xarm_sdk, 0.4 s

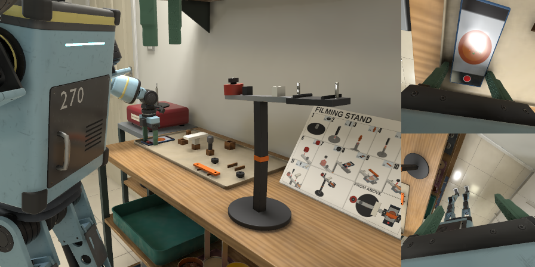R 373 -216 495, 0 0 -100, 0 -100 0, 110. L -23 716 18, 1 0 -100, 78 -63 1, 80. Base. Camera 556 -756 498, -21 94 -27, 97 22 0
right.set_servo_cartesian([372.9, -216.4, 495.1, 180.0, -0.2, 0.1])
right.set_gripper_position(850)
left.set_servo_cartesian([-23.5, 715.6, 18.2, 179.6, -0.6, 51.3])
left.set_gripper_position(621)
base.move(0.0, 0.0, 0.0)

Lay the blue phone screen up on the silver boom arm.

right.set_servo_cartesian([373.0, -216.3, 494.9, 179.9, -0.3, 0.1])
left.set_servo_cartesian([-23.2, 715.6, 16.4, 179.8, -0.7, 51.3])
left.set_gripper_position(312)
base.move(0.1, -0.1, 0.0)
